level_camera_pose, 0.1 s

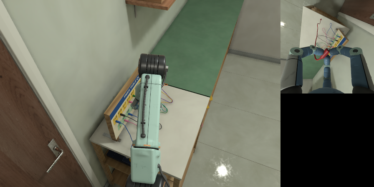R -17 656 543, -10 97 22, -84 -21 51, 14, tips 0 -18 132, 14 7 133, -9 5 132. Base. Camera 1198, -4 73 68, 100 6 0
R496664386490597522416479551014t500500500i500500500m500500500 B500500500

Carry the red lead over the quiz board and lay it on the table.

R502673389493598519419483556000t500506496i497495498m503495497
